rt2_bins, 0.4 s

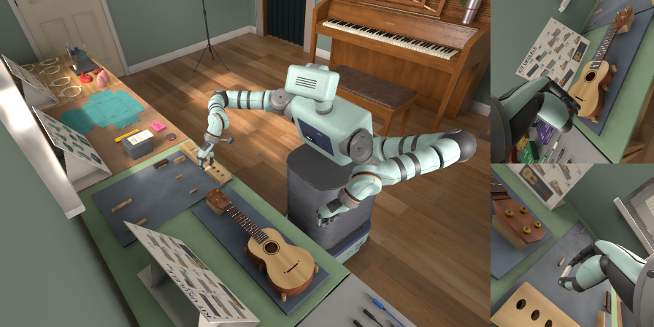R 582 -210 118, 0 -1 -100, 100 8 0, 15, tips 13 21 105, 12 58 105, 5 37 53. L 472 354 202, 0 0 -100, -94 34 1, 0, tips 18 -37 68, 15 -41 105, 5 -37 62. Base. Camera 980 730 1003, -40 -64 -66, -81 58 -7

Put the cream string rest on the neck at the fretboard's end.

0 142 203 128 128 128 128 255 128 128 128 128 128 128 128 128 128 128 128 128 128 128 128 255 128 128 128 128 128 128 128 128 128 128 128 128
